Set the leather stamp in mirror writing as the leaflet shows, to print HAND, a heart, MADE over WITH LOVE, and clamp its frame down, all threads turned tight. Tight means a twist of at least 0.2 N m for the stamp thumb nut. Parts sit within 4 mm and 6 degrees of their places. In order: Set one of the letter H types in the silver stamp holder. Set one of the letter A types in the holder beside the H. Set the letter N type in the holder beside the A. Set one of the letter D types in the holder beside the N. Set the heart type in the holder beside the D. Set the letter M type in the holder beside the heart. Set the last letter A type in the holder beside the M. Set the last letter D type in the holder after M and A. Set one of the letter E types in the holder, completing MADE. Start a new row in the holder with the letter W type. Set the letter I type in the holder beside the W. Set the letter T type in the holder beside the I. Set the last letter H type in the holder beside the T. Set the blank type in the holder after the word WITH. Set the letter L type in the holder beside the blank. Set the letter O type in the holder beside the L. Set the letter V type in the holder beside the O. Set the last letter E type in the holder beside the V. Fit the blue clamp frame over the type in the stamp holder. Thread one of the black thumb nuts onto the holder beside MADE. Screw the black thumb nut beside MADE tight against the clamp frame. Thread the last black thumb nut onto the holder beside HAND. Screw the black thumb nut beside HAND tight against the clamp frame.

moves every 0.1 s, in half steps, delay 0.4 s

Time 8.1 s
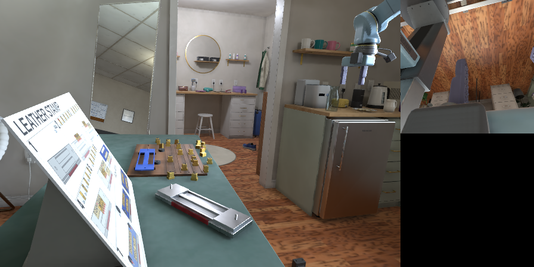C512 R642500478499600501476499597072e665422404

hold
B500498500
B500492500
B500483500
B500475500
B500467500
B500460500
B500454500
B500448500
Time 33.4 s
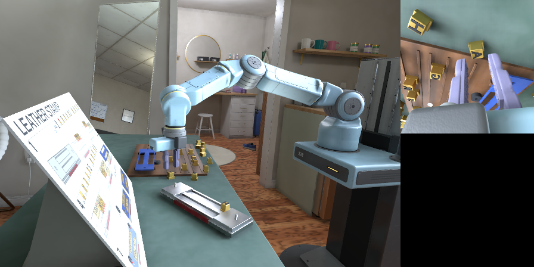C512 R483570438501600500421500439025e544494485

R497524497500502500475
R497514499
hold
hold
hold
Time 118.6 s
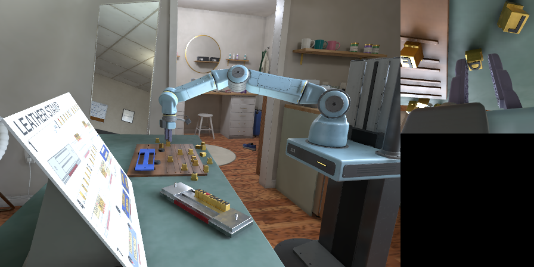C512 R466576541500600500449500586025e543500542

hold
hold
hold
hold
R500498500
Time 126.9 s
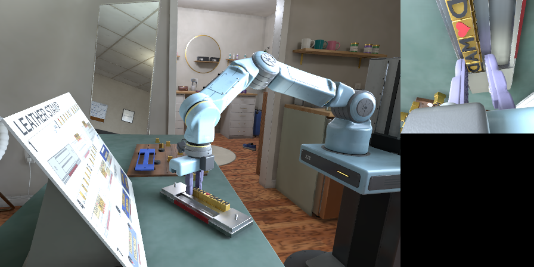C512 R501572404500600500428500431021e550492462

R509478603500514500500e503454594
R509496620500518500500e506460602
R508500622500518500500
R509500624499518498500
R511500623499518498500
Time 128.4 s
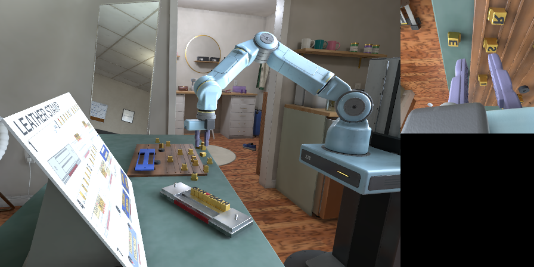C512 R507562482500600500407500463025e565467523

R506514597502514499500e524510546
R505534568502510499500
R503540538500506500500
R502532514
R502520504
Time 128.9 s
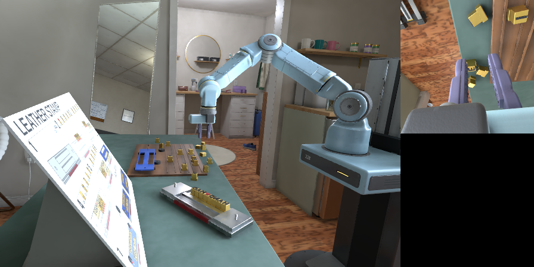C512 R510562514500600499402500479025e574467539

hold
hold
hold
R497508503500498500496
R494516507500496500500
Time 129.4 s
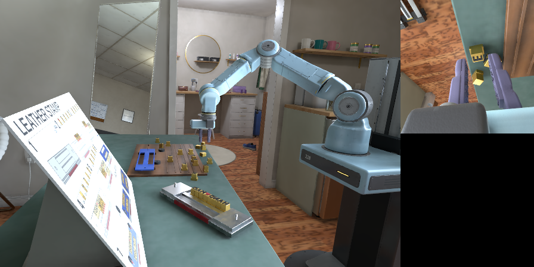C512 R510570521500600500401500483025e574472542

R494522507500496500500
R495524504500496500500
R496520502
R497516499500500500479
hold
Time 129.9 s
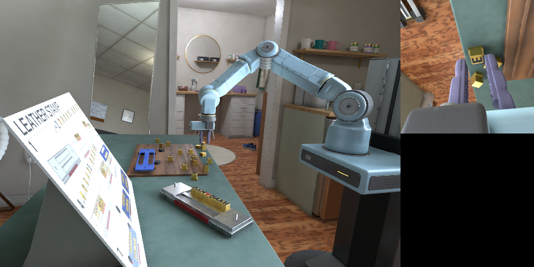C512 R510572522500600500402500481021e572474542

hold
hold
R500500500
R500488500
R500466500
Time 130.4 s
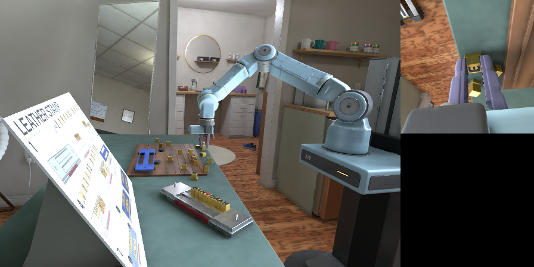C512 R509576523500600500402500480015e571476542

R500434494500504500500
R499416481500512500500
R495438446500534500500e502460464
R489472411502554499500e480478448
R486492395502564499500
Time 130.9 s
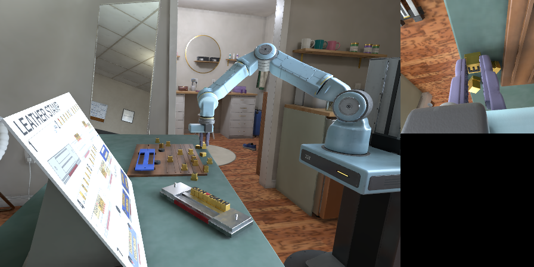C512 R509571522500600500402500480015e573471541

R487496397500566500500
R488498399501566502500
R486502395501566502500
R488500394500566500500
R488498394500566500500
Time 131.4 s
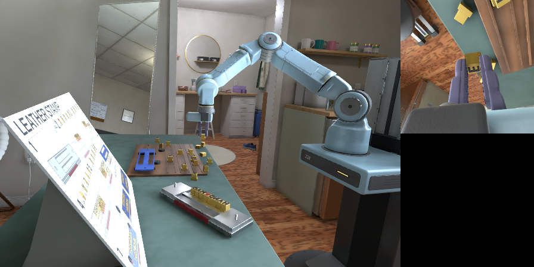C512 R506560503500600500402500522015e569464527

R487500397500566500500e474506424
R487500397500566500500e477510425
R486500400500566500500e480512422
R486500395503566501500e482514416
R488500394501566502500
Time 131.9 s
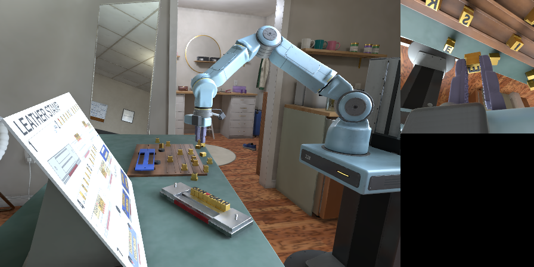C512 R503560474500600500434500575015e561464506

R487500397500566500500
R487500397500566500500
R486500395500564500500
R488500394501566502500
R488500399501566502500
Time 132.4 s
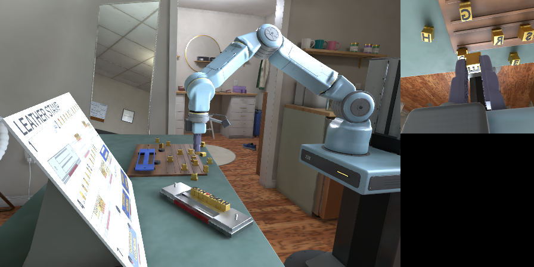C512 R499560446500600500490500600015e557468483

R488502401500562500500
R487508408498558501500
R490528430499544503500
R494544459500526500500e491550469
R496542484500512500500
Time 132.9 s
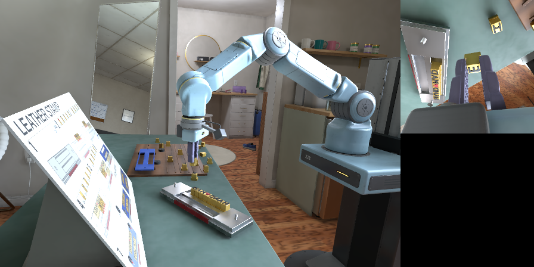C512 R496560418500600501549499587015e556477459

R498530496
R502514499
hold
hold
hold
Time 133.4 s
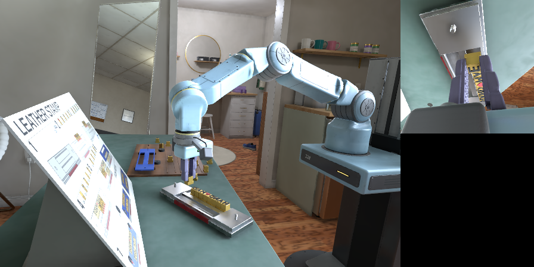C512 R494568405500600500573500569015e555488450

R505500496
R510504492
R508508492
R501510497
R500510500
R500508500
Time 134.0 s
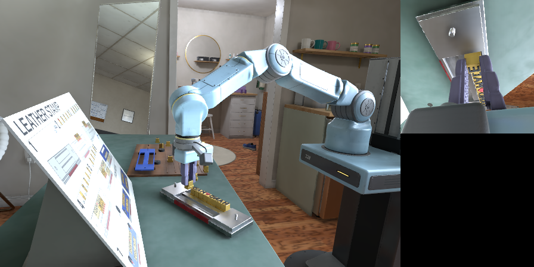C512 R495569404500600500572500569015e555488450

R500510500
R500510500
R500510500
hold
hold
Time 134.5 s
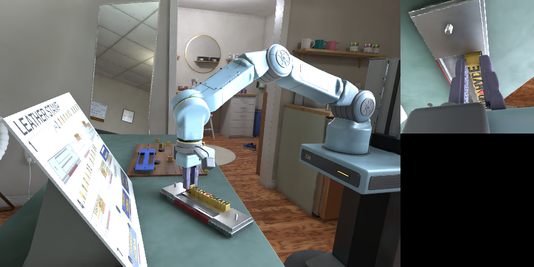C512 R495572403500600500572500569015e555489449

hold
R500502500500500500510
R500502500500500500506
hold
hold
R500498500
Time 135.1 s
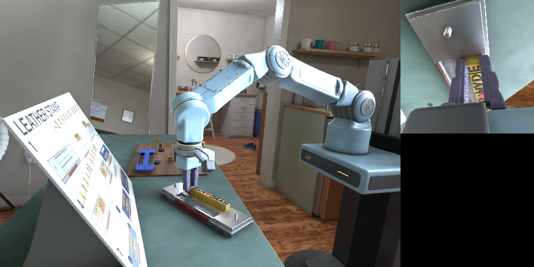C512 R495573404500600500572500569015e555489449

R499492498
R497486499
R497478499
R500468504
R504448520497510497500
R510438544491522493500
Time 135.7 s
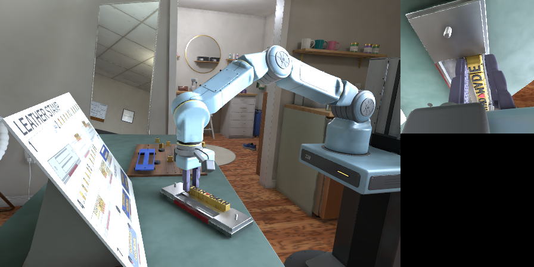C512 R495572403500600500572500569021e555489449

R516458578482536488500
R522486604476550484500
R523498616474556485500e499448631
R521498613473554488500
R520498613470556491500
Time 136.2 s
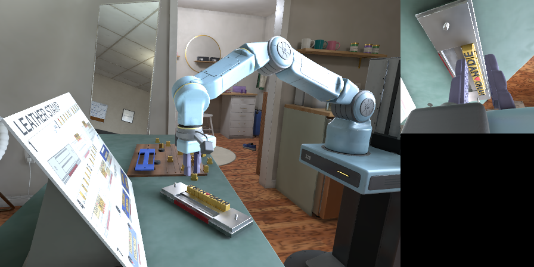C512 R496560410503600495579501561021e556477460

R519500616469556494504
R518498614471554497500
R516498615470554502500
R516498615469556504500e546492641
R515498617470556506500e555504646
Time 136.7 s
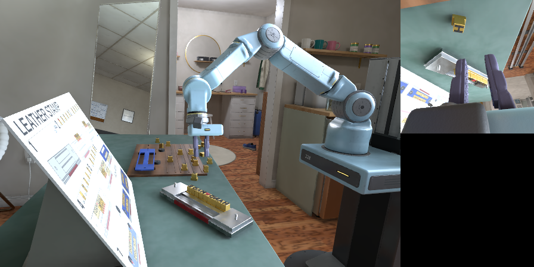C512 R502559440504594467599501513021e559464494

R512496612472552510500e562512637
R513496607474550511500e566522631
R511498608478550514500
R509496609478550516500
R510508600481546517500
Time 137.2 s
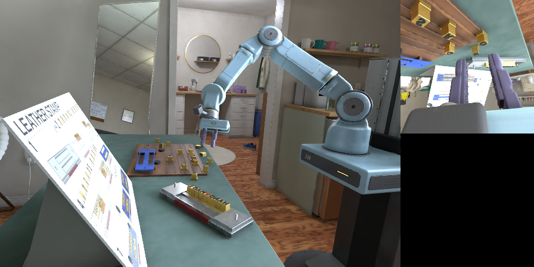C512 R506559472478582447593500462025e573463531

R508528586485540517500
R504546557490526513500
R501558523
R500554504498502501500
R499538498
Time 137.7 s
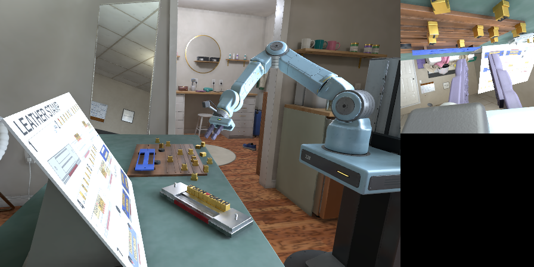C512 R509560500443565450566500425025e592478563

R502520499
hold
R500502500
hold
hold
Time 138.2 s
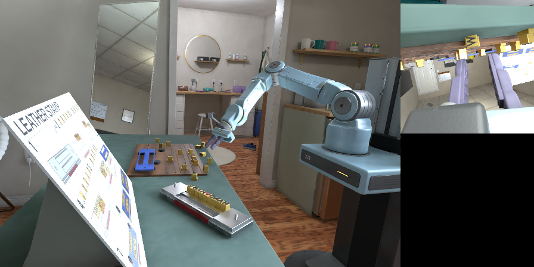C512 R509572506437562453560500420025e593492570

R495504498
R490512496
R484516494
R483516490
R485514489
R489512489500500500475
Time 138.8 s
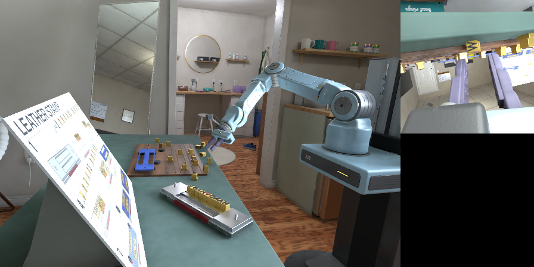C512 R509573505437562453560500420025e592493570

R493508494
hold
hold
hold
R500490500
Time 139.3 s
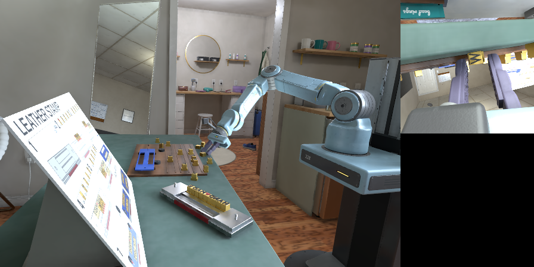C512 R505577503437562453560500420017e588497568

R500472500
R500438500
R500404500
R507402491504500494500
R520424474513500484500
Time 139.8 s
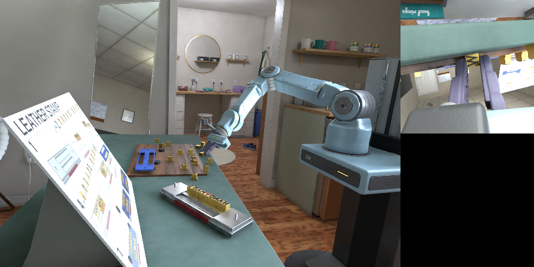C512 R505575503437562453560500420015e588494568

R527442460517500478500
R529454460519500477500
R529468462519500477500
R530476459520502474500e492410358
R532480458520502474500
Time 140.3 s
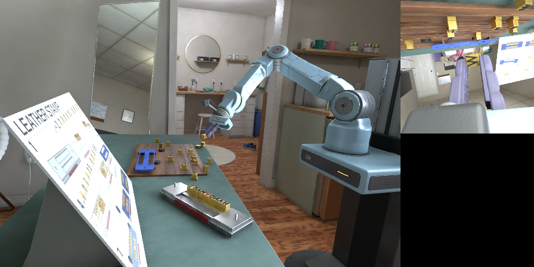C512 R507554499442569456560500420015e590462550

R530478459520500474500
R530478459520500474500e506454376
R532478458520500474500e510466394
R532480458520500474500e511476408
R532478456521500474500e511484424
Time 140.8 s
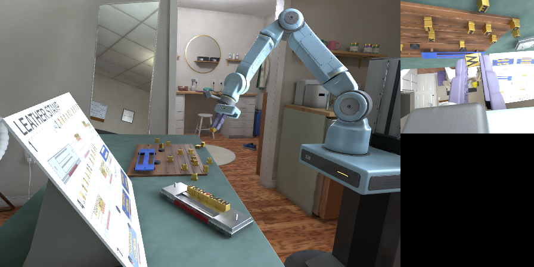C512 R516546487459586469560500420015e589439514

R535478455522500471500e510488431
R540472451525500468500e509492429
R535476455522500471500
R522484469516502480500
R511492485509502490500
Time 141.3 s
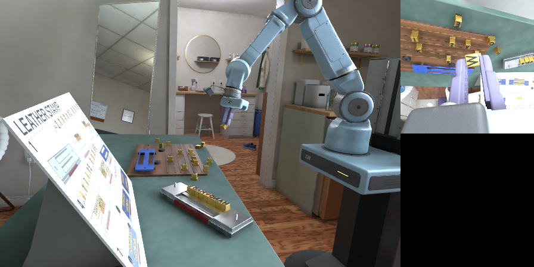C512 R524540475481597486560500420015e592432490

hold
R502500499
hold
hold
hold
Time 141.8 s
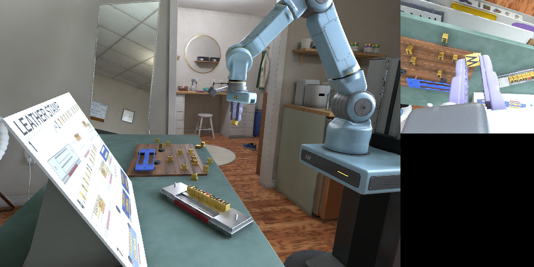C512 R531535467500600500559500420015e593432481

hold
R499502498
R499502498500498500500
hold
hold
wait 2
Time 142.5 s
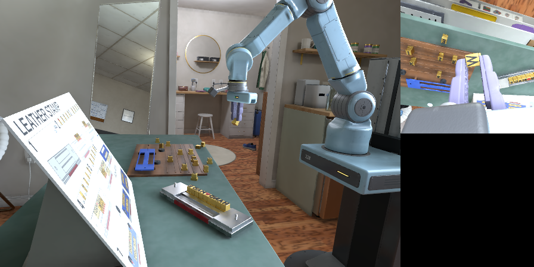C512 R531535467500600500560500420015e593432481

R500500500500496500500
R500500500500490500500
R500500500500484500500
R500500500499480498500e500500496
R500500500499476498500
R502500499500472500500e501500493
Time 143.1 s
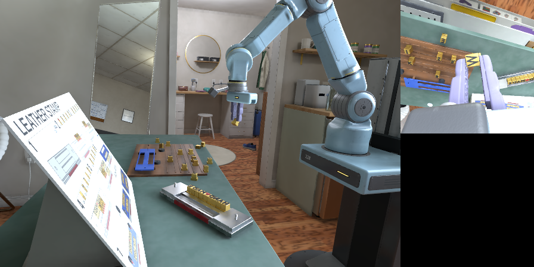C512 R531535467500600500563500422015e593432481

R501500502500468500500
R500500500500466500500e501500491
R500502500500462500500
R502500499500458500500e502500490
R501500502499456498500e502500488
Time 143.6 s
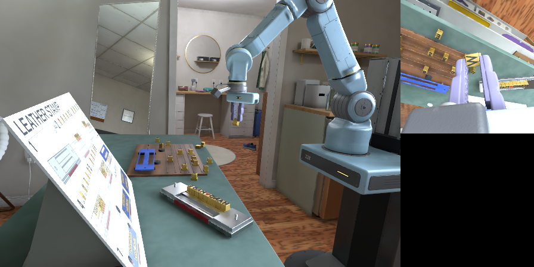C512 R531535466500600500580500440015e593432481

R499500498499456498500
R500500500500454500500e501500491
R500500500500454500500e503500488
R501498497500454500500e502500490
R498500501500456500500e501500491
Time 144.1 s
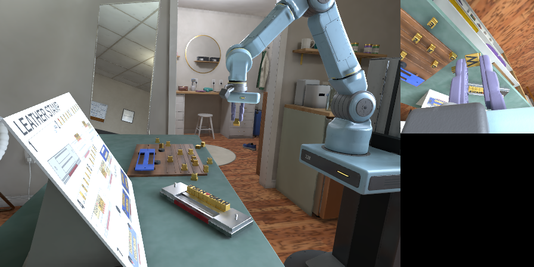C512 R531535467501600500597499475015e593432479

R501500502500456500500e501500491
R500500500500458500500e501500493
R500498500500462500500e501500493
R500498500500464500500
R500500500500466500500e502500495
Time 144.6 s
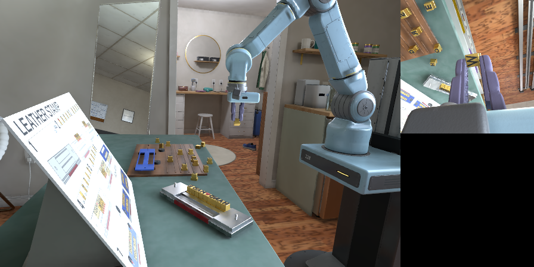C512 R531535467500600500598500518015e594432476

R498500501500472500500
R499498498500476500500e501500493
R500498500500480500500
R502500499500484500500
R501500502500490500500e500500496
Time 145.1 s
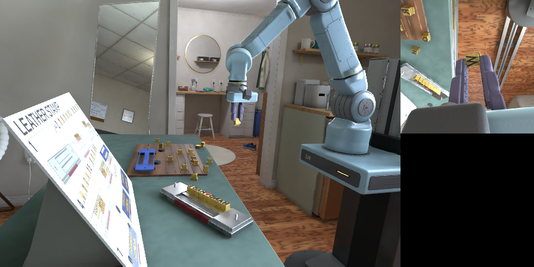C512 R531535467500600500587500549015e594432475

R500500500500494500500e502500495
Re501502497
hold
hold
R497500499
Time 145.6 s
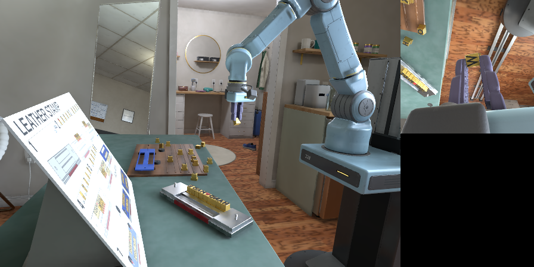C512 R531535467500600500580500560015e594432474

R491504489503498503500
R482510473509496507500
R467522447517494515500
R453532424524492520500
R442536409530490524500
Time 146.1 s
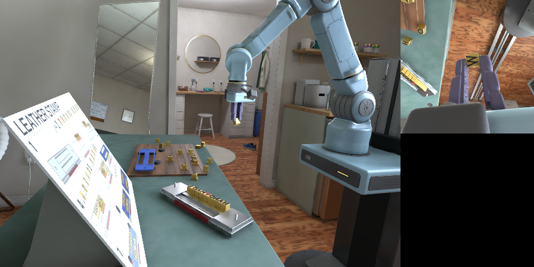C512 R531536466499600501580500560015e594433473

R437538403531490528500
R436538401532488530500
R439536402532488530500
R441540406530490529500
R448546418524490527500
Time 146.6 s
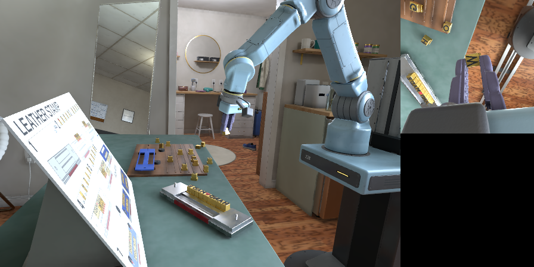C512 R518544446480595523575500566015e589443450

R463562444517492519500
R481574471509496511500
R492576490
R498570496
R501550502
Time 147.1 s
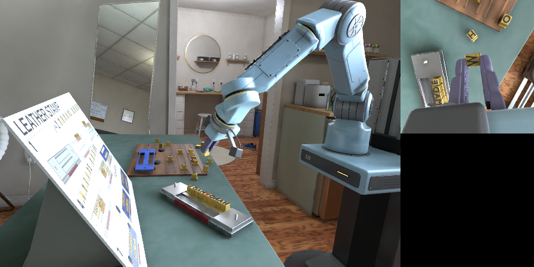C512 R504556423457581541569499573015e589466421

R501530502
R501514502
hold
hold
hold
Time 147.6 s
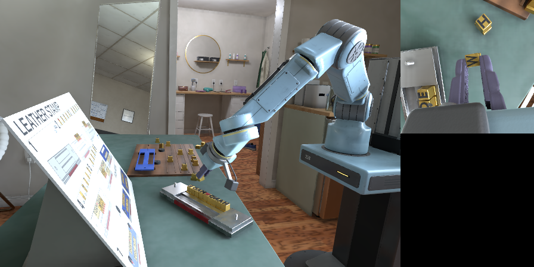C512 R503572422455579542568500573015e586478415

hold
R502506499
R502512499
R503514497501502502500
R501512497501502502510
R502508499
R501504502
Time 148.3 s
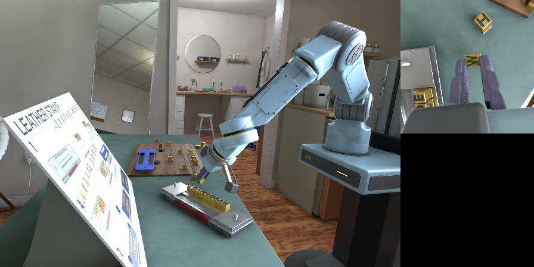C512 R503574422455579542568500573015e586479414

hold
R500500500
R497496499
R498490496
R501480493499500498500
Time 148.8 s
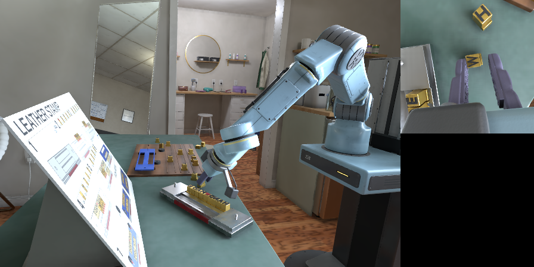C512 R504576422455579542569500573025e586481413

R507474491496500495500
R505482496481500480500
R500494500467500464500
R493498503460500456500
R496500500457500455500
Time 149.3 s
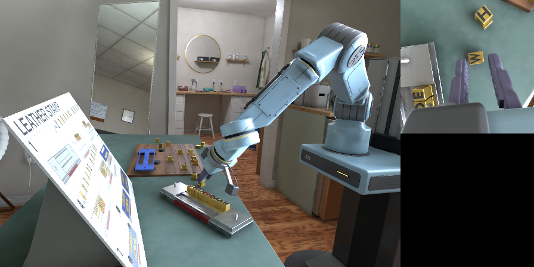C512 R504572420456580541569500572025e586477415

R496498500462500462500
R494498500470500469500
R497500499478498479500
R498500501486498487500
hold
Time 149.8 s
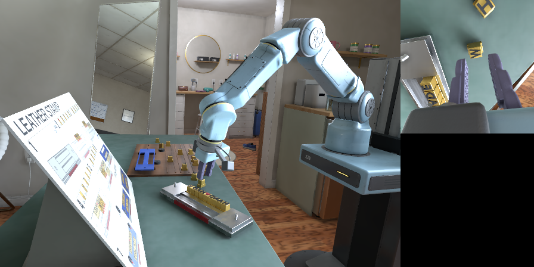C512 R503571421489599511569500572025e568470442

hold
hold
hold
hold
hold
